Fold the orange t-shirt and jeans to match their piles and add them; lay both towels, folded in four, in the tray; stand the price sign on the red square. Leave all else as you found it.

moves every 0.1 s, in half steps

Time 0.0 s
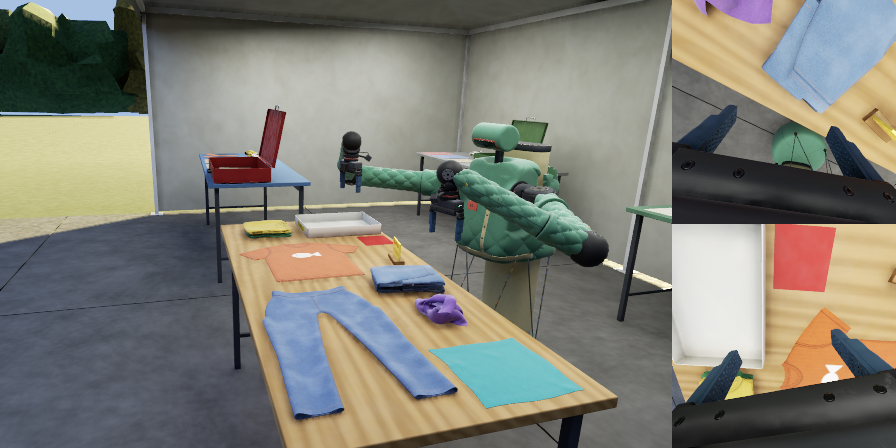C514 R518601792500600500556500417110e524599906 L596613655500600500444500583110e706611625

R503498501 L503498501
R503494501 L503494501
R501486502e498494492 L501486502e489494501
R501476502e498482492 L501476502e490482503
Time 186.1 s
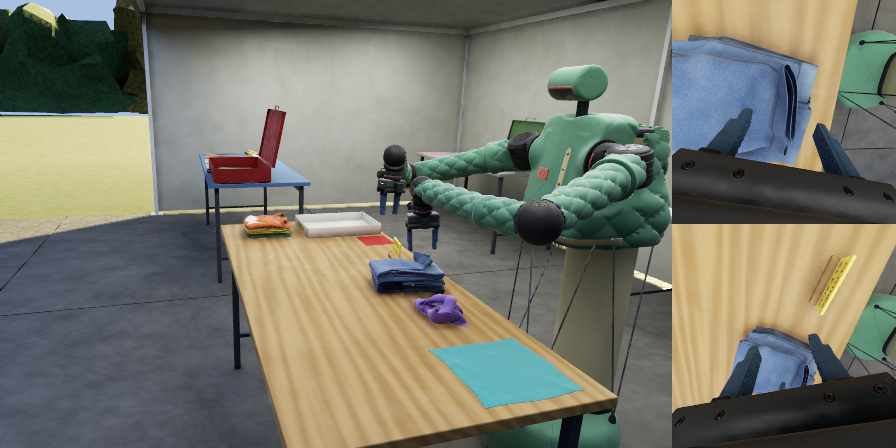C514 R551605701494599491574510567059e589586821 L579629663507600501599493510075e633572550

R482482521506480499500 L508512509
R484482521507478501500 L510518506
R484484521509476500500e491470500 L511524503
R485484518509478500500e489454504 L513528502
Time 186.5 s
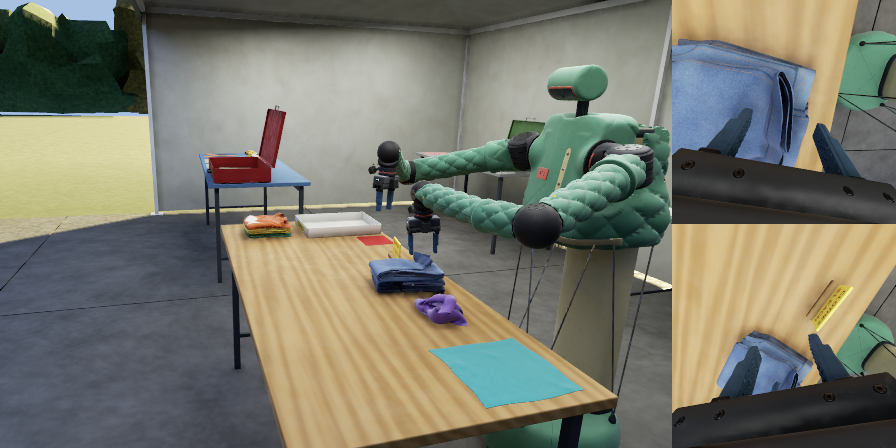C514 R547602706496600495561506579059e588581823 L581633665507600501599493510075e632574551

R487484514509478500500e488468495 L514526501
R490488510505482497500e491478496 L522520502
R493492504502490496500e492484493 L529512502
R495494503502492496500e492484493 L536508503
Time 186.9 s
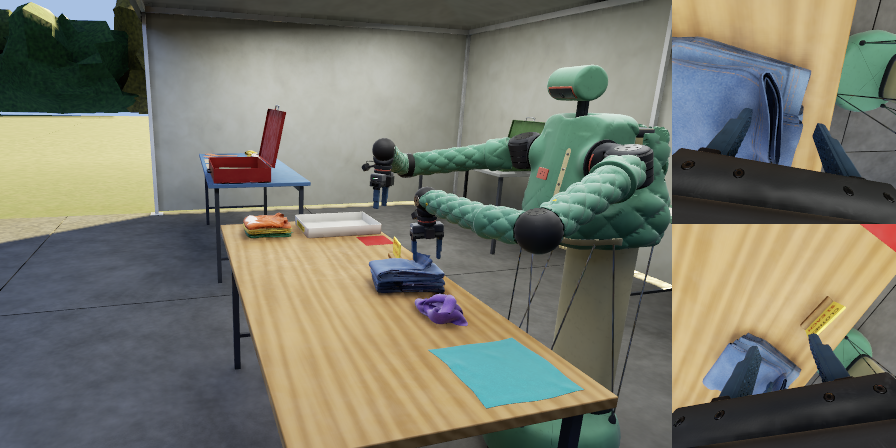C514 R544601708498600499551502586059e587574824 L585638665507600501599493510075e634577551

R497494502501492497500e493482495 L539506503
R497494502501494497500 L540506502
R498494501500496500500 L538508502
R500494500500496500500 L528512500
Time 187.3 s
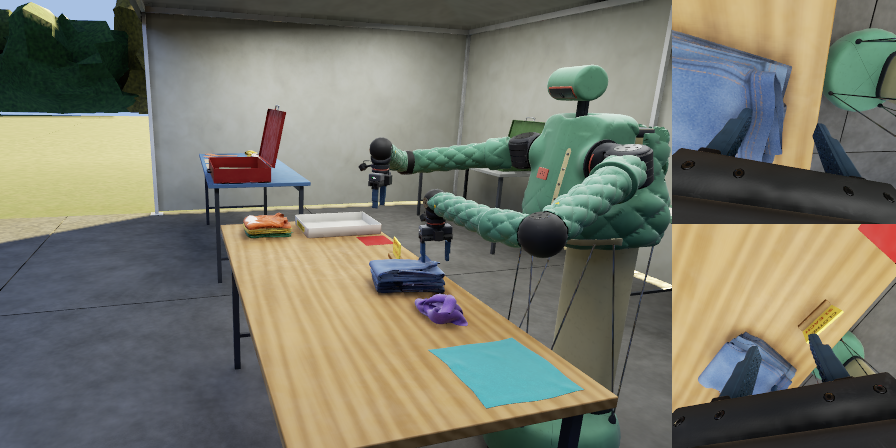C514 R543600709500600500547500588059e586571824 L593640666507600501599493510076e636579549

R500494500500496500500 L513514499
L506514499
R502496499500498500500 L504514500
hold
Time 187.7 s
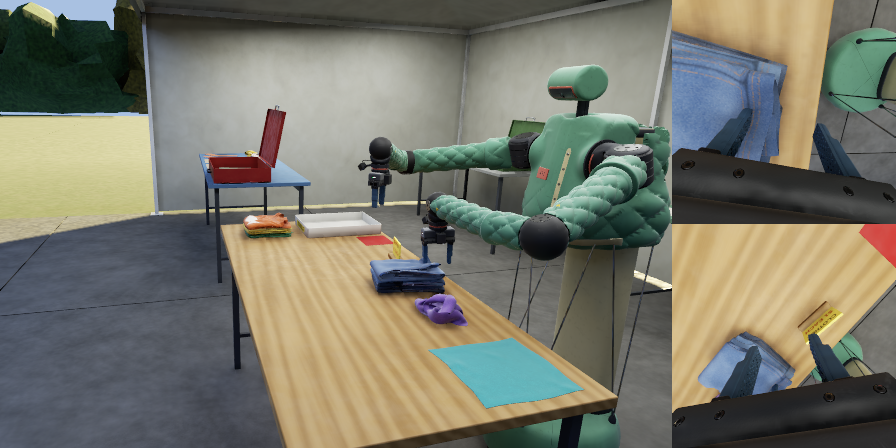C514 R542600709500600500545500589059e586570824 L594643666506600501599494510076e636581549

hold
hold
hold
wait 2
R502494496
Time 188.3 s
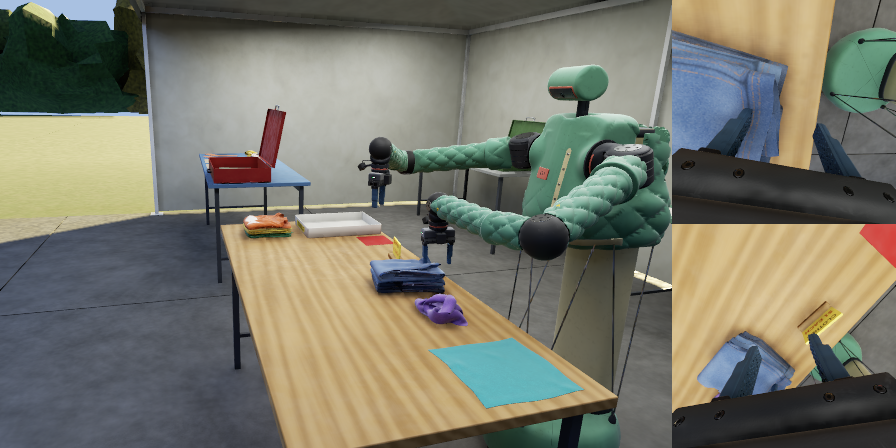C514 R542600709500600500544500590059e586571824 L594643667505600500599495510076e636581549

hold
R503496498
hold
hold
L506494499
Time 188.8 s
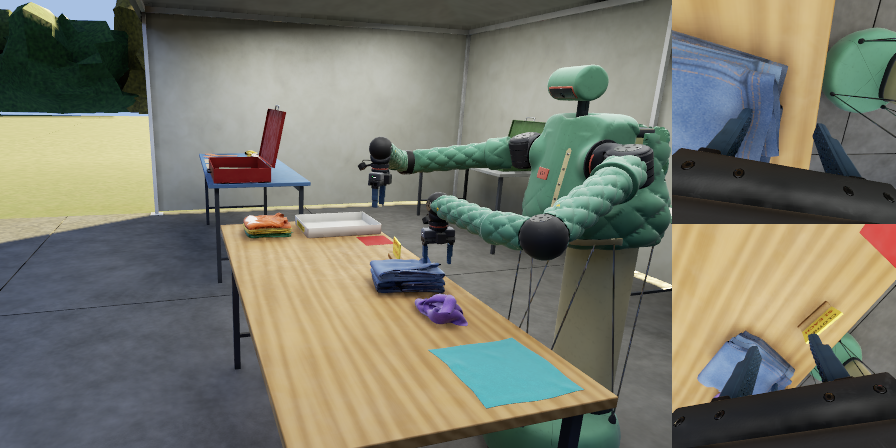C514 R542599709500600500544500590059e586570824 L594642667505600500599495510076e636581549

L505476497
L503458498e495480498
L503444498e491470500
L502440495500496500500
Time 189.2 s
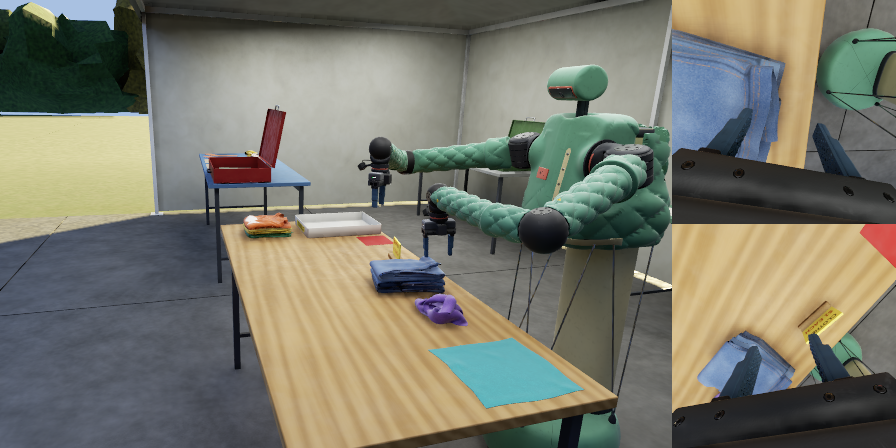C514 R542599709500600500544500590059e586570824 L594633666506600501599494510075e635576548

L499446487499494503500
L495448475499494503500
L492452465499494503500
L489456456500494504500
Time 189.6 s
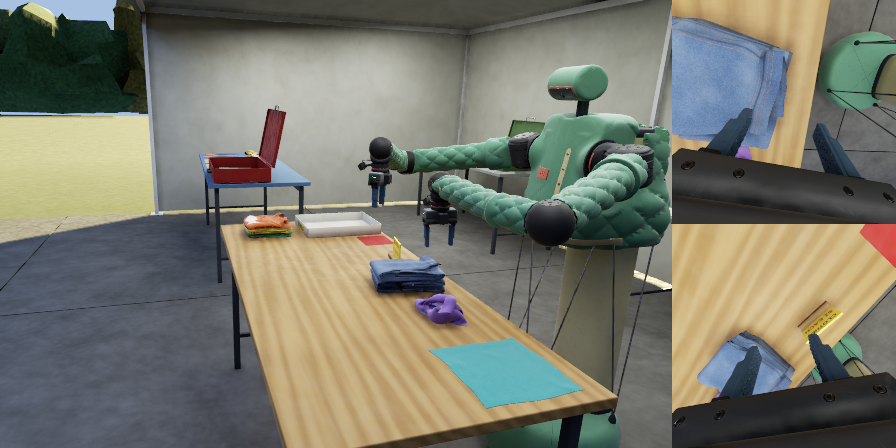C514 R542599709500600500544500590059e586570824 L593623660504600500599496515075e637570545

L486456446500494504500
L485460437499494503500
L483466434499494503500
L483472434499494503500
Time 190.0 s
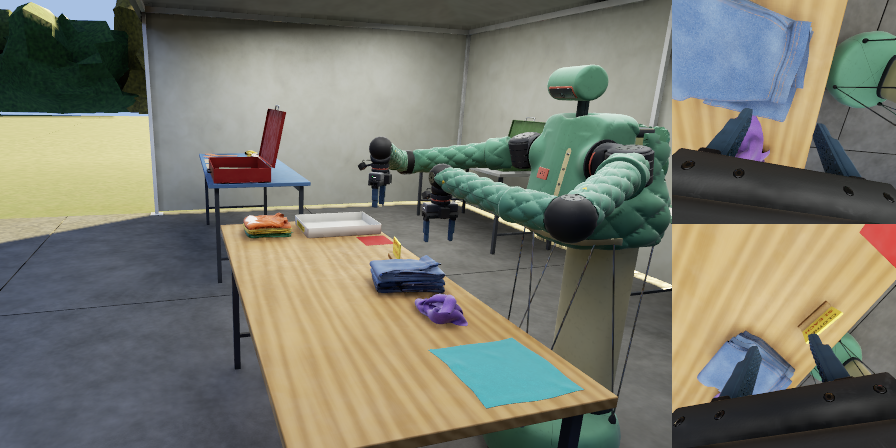C514 R542599709500600500544500590059e586570824 L588615647501600500598498520075e645565536

L483478438499496503500
L488484450e526490476
L491490464499498503500e518490483
L496496481
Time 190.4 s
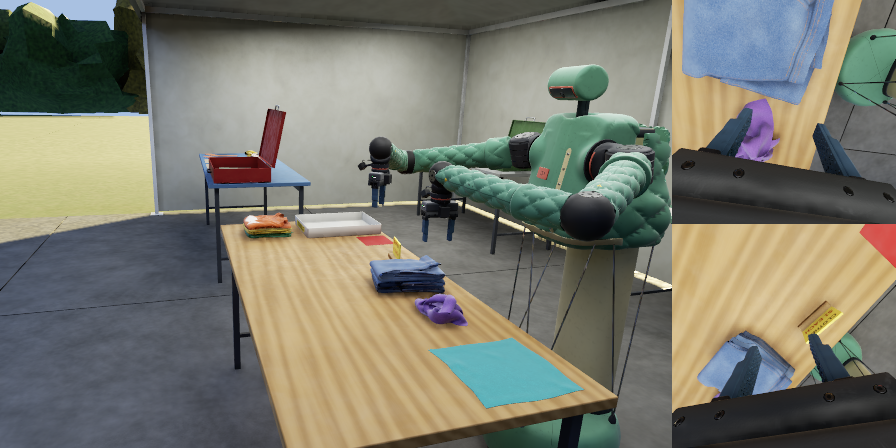C514 R542599709500600500545500590059e586570824 L586612637500600500598500522075e651562530

L501498493
hold
hold
B500501500
B500506500
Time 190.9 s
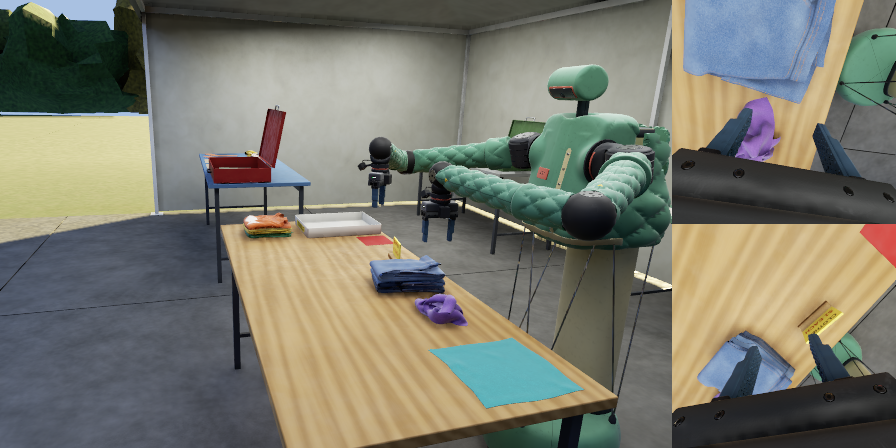C514 R542600709500600500544500590059e586570824 L586612636500600500598500522075e652561529

B499514499
B499521499
B499529500
B499535500
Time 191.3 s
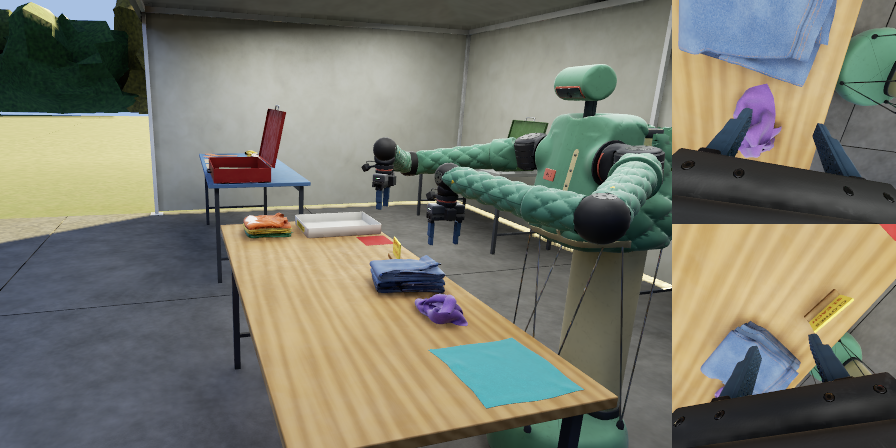C514 R546599698500600500544500590059e589570815 L589612626500600500598500522075e656561521

B499542499
B498546499
B498551500
B498557500
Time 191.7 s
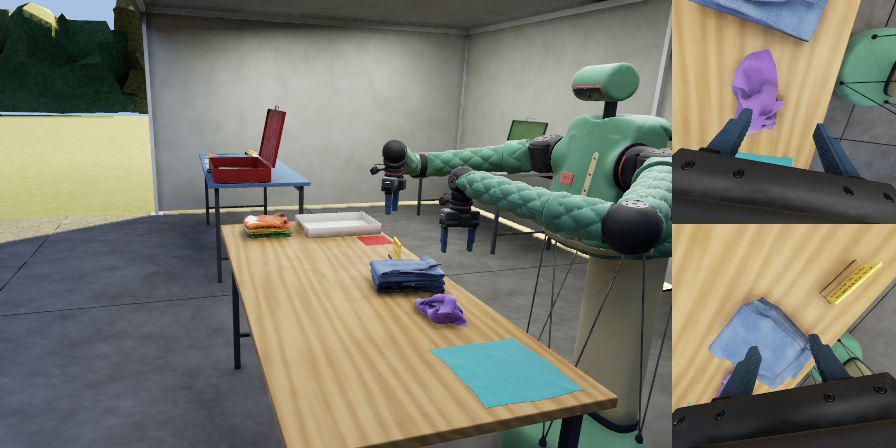C514 R553600679500600500545500589059e596570797 L596612607500600500598500521075e662561502

B498562499
B498564500
B498566500
B497567499
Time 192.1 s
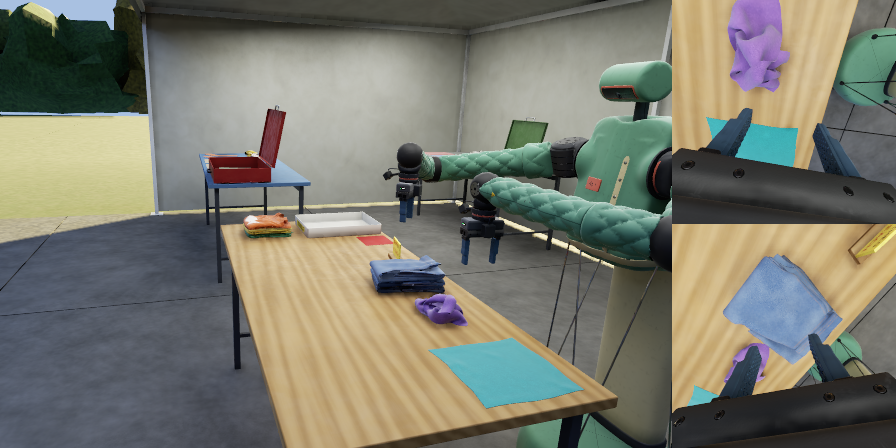C514 R562599655500600500545500589059e606570771 L605612583500600500598500521075e671561475

B497566499
B498567500
B498565500
B498564499
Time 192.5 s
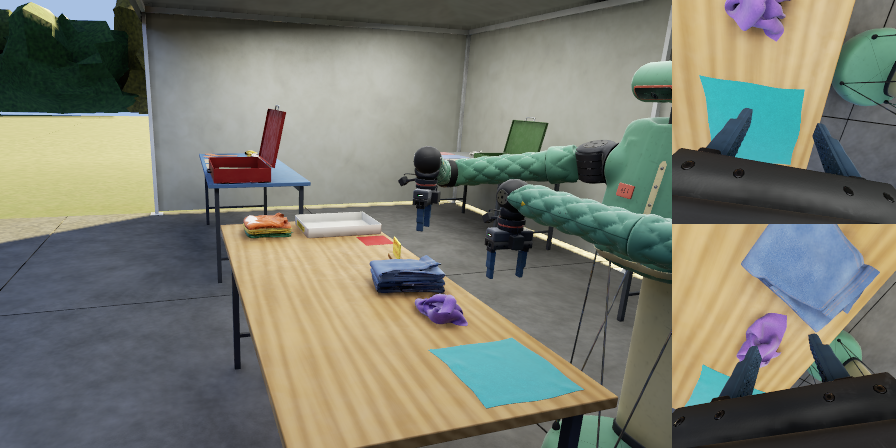C514 R573599625500600500545500589059e617570743 L616612553500600500598500521075e680561448

B498560499
B498558500
B498554500
B498549499
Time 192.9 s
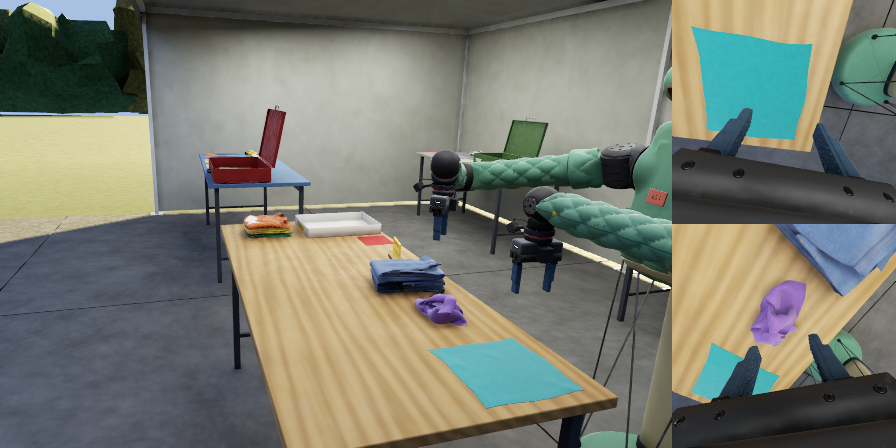C514 R581599602500600500545500589059e625570720 L624612529500600500598500521075e688561424

B498542500
B499537500
B499530500
B499522500
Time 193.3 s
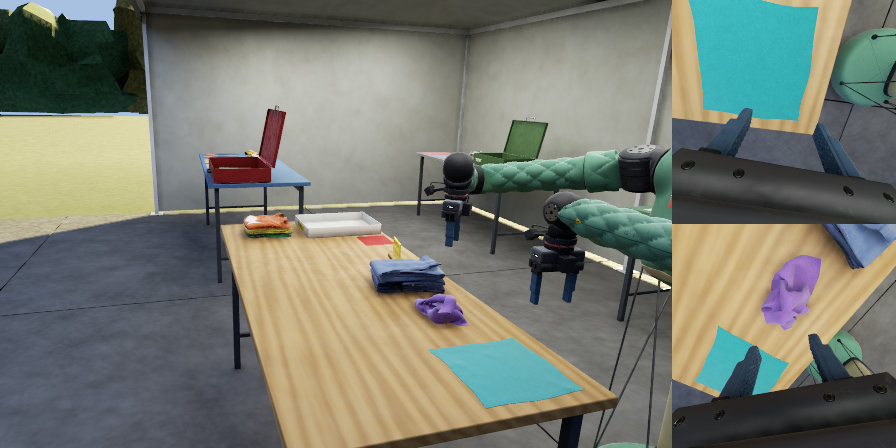C514 R586599588500600500545500589059e631570704 L628612516500600500598500521075e693561409

B499516500
B500509499
hold
hold
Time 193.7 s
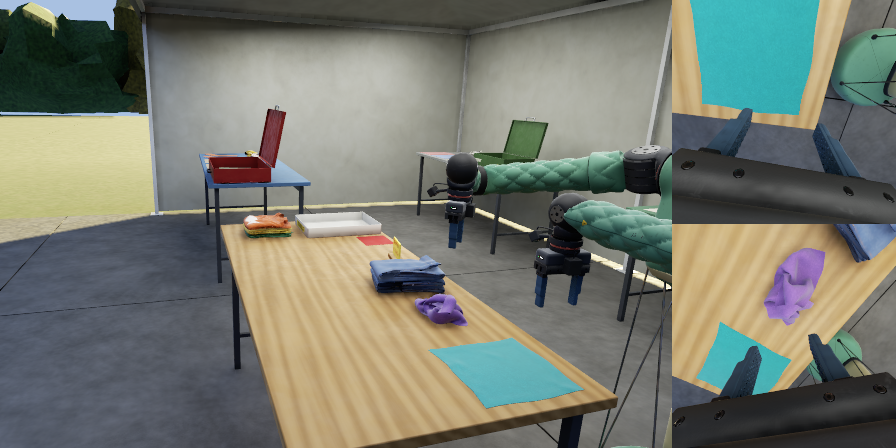C514 R587599585500600500545500589059e632570700 L630612512500600500598500521075e695561405

hold
hold
hold
hold
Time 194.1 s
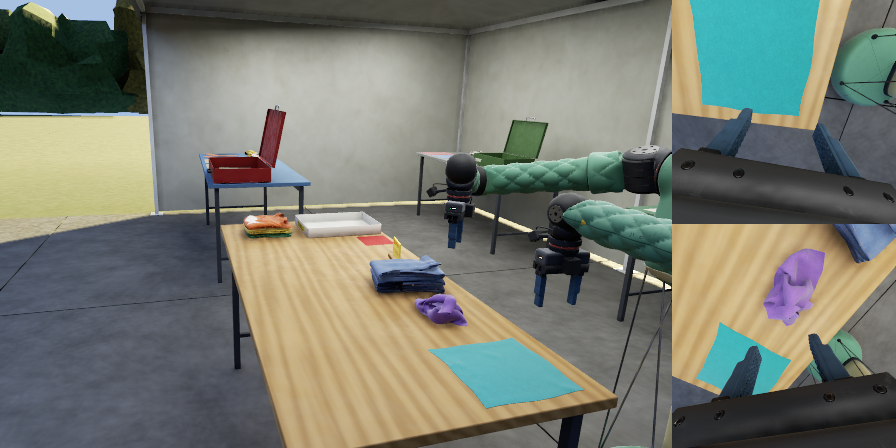C514 R587599585500600500545500589059e632570700 L630612512500600500598500521075e695561405

R508506482500506500500 L500502491500500500497
R513516463500516500497 L493506483500498500492
R519528444500524500500 L488514475500496500500
R521538431500528500500 L487520468500496500488
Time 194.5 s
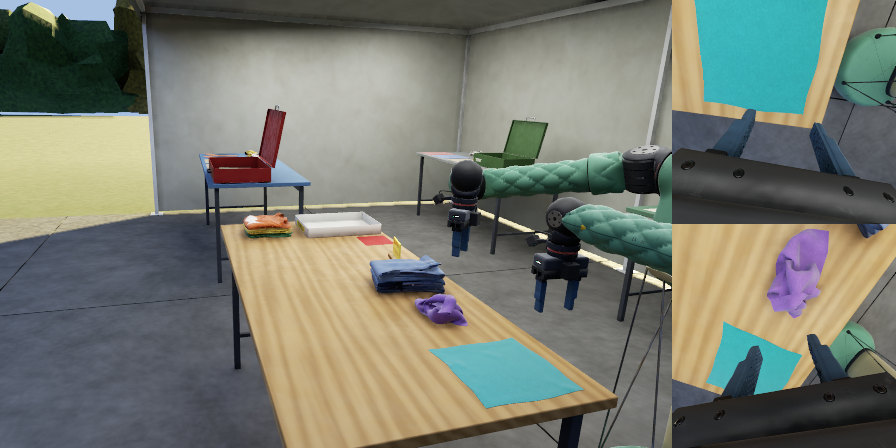C514 R590605576500600500557500582056e629573695 L627615509500600500597500522063e696562404

R522546430501532502500 L486528467500496500500
R523550432501534502497 L486532467501496502495
R519550441500532500500 L486534471501496502500
R520556445500532500500 L485538474500496500495
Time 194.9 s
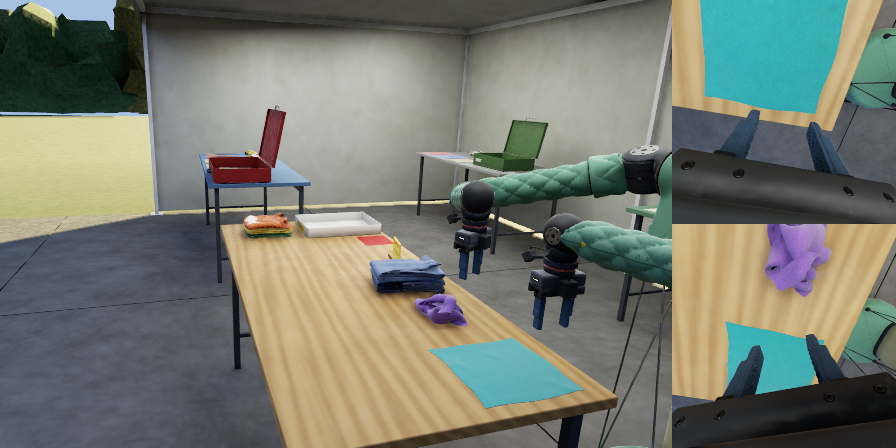C514 R594617562500600500576500565053e625581683 L623623502500600500597500525053e700566402

R516558452500532500500 L486544476500496500500
R514560455500530500497 L486546476500496500497
R514562460500528500500 L485546478500496500500
R511566466501528502500 L486550480e500520504
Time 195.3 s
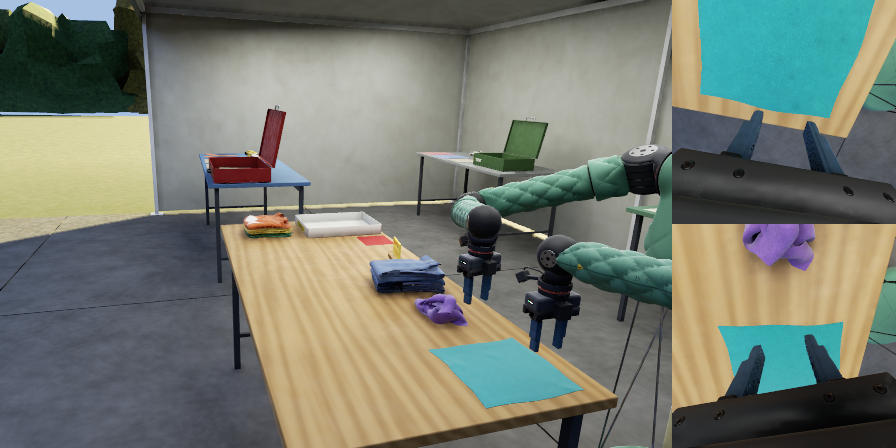C514 R597631552501600501589499546050e625590675 L620634497501600500596499528050e702571401

R509572472498524501500 L485558481499498503500
R510572476498516501500 L486562483499496503500
R510570481500512500500 L488564486
R506564485500512500500e504530479 L491556489500498500500
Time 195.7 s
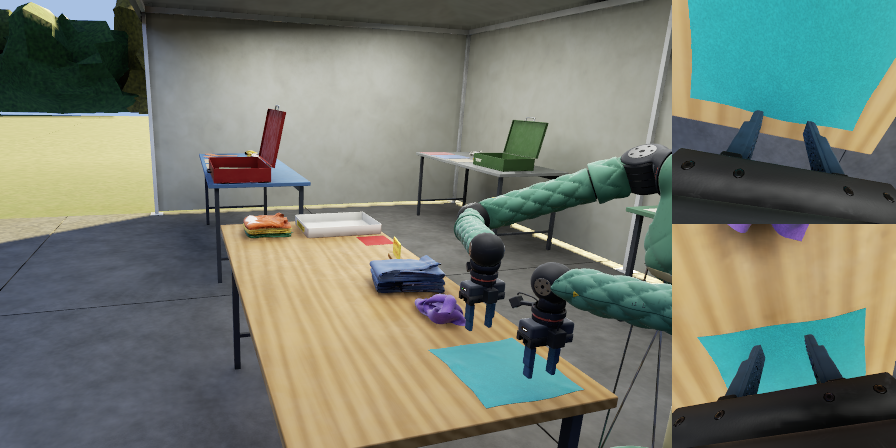C514 R598647547501600501594499534050e626599670 L617648493500600500595500530050e703576402

R502548492498510501500 L493544492
R502532496 L495528496
R503516498500502500500 L499512498
hold
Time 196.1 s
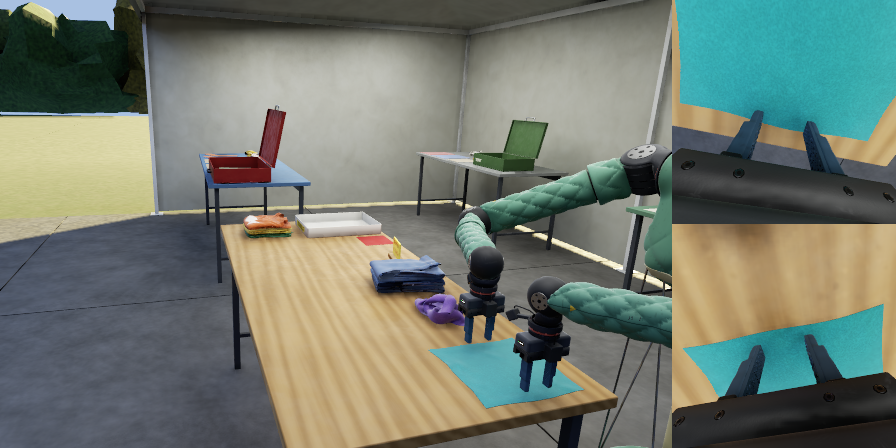C514 R598654546501600500595499530050e627602669 L616654492500600500595500530050e703580402

L503498501
hold
L501498502
R501500502 L501500502
R500504500 L500504500
